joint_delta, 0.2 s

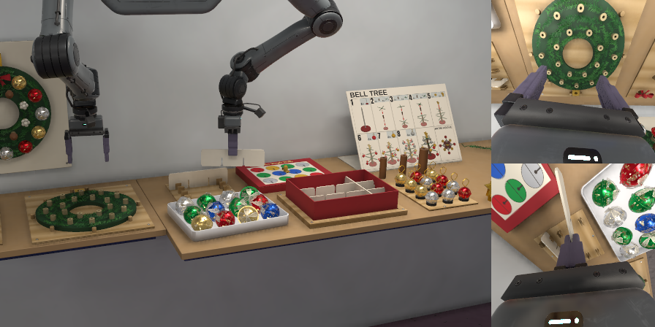R joints 32 52 -95 111 -45 -47 51, 199 -223 150, 0 0 -100, -98 19 0, 2. L joints -52 3 -10 123 16 -70 -7, 119 220 179, 0 0 -100, 0 100 0, 94. Torso joints 705. Base. Camera -1883 118 818, 93 -17 -32, -18 -98 0

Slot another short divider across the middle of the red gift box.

R465571500518580517504498 L500501499500501500500500 B500500500
